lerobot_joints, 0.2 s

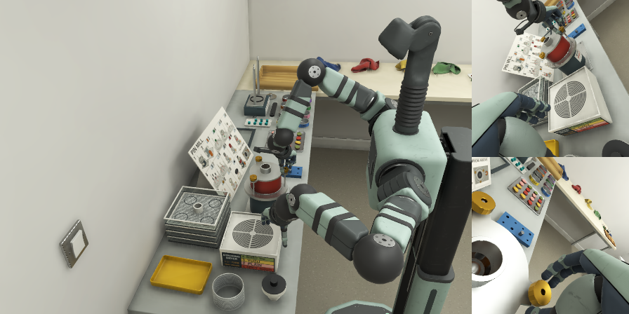R joints 126 1 30 109 65 -32 101, 406 -230 214, -1 -1 -100, -33 -94 1, 35, tips 12 15 104, 20 63 105, 5 63 105, -8 34 55. L joints 134 73 54 133 48 -12 -85, 386 202 294, 0 0 -100, -50 87 0, 81, tips 13 11 103, 18 -89 104, 3 -90 105, -11 -90 102. Torso joints 818. Base. Camera 290 1048 1118, 20 -81 -55, -98 -20 -5
{"right_j1.pos": 125.8, "right_j2.pos": 0.8, "right_j3.pos": 29.9, "right_j4.pos": 109.1, "right_j5.pos": 64.8, "right_j6.pos": -32.4, "right_j7.pos": 101.0, "right_grip.pos": 44, "right_thumb_x.pos": 12.4, "right_thumb_y.pos": 15.1, "right_thumb_z.pos": 104.3, "right_index_x.pos": 19.9, "right_index_y.pos": 62.8, "right_index_z.pos": 104.9, "right_middle_x.pos": 4.8, "right_middle_y.pos": 63.0, "right_middle_z.pos": 105.1, "right_ring_x.pos": -8.3, "right_ring_y.pos": 34.0, "right_ring_z.pos": 55.5, "left_j1.pos": 133.6, "left_j2.pos": 72.6, "left_j3.pos": 53.8, "left_j4.pos": 132.5, "left_j5.pos": 48.3, "left_j6.pos": -12.3, "left_j7.pos": -85.4, "left_grip.pos": 100, "left_thumb_x.pos": 12.9, "left_thumb_y.pos": 11.0, "left_thumb_z.pos": 103.1, "left_index_x.pos": 17.7, "left_index_y.pos": -89.2, "left_index_z.pos": 104.2, "left_middle_x.pos": 2.9, "left_middle_y.pos": -89.9, "left_middle_z.pos": 104.9, "left_ring_x.pos": -11.0, "left_ring_y.pos": -90.0, "left_ring_z.pos": 101.8, "t1.pos": 818.3, "forward.pos": 0.0, "left.pos": 0.0, "turn_left.pos": 0.0}

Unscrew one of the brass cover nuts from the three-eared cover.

{"right_j1.pos": 125.8, "right_j2.pos": 0.8, "right_j3.pos": 29.9, "right_j4.pos": 109.1, "right_j5.pos": 64.7, "right_j6.pos": -32.3, "right_j7.pos": 100.9, "right_grip.pos": 34, "right_thumb_x.pos": 12.4, "right_thumb_y.pos": 19.6, "right_thumb_z.pos": 104.3, "right_index_x.pos": 19.9, "right_index_y.pos": 58.8, "right_index_z.pos": 104.9, "right_middle_x.pos": 5.8, "right_middle_y.pos": 59.0, "right_middle_z.pos": 105.1, "right_ring_x.pos": -8.2, "right_ring_y.pos": 34.0, "right_ring_z.pos": 55.6, "left_j1.pos": 133.6, "left_j2.pos": 72.5, "left_j3.pos": 53.8, "left_j4.pos": 132.5, "left_j5.pos": 48.3, "left_j6.pos": -12.3, "left_j7.pos": -85.4, "left_grip.pos": 100, "left_thumb_x.pos": 13.0, "left_thumb_y.pos": 10.3, "left_thumb_z.pos": 103.3, "left_index_x.pos": 17.7, "left_index_y.pos": -89.6, "left_index_z.pos": 103.9, "left_middle_x.pos": 3.0, "left_middle_y.pos": -90.1, "left_middle_z.pos": 104.9, "left_ring_x.pos": -10.9, "left_ring_y.pos": -90.2, "left_ring_z.pos": 101.8, "t1.pos": 818.3, "forward.pos": -0.1, "left.pos": -0.2, "turn_left.pos": 0.0}
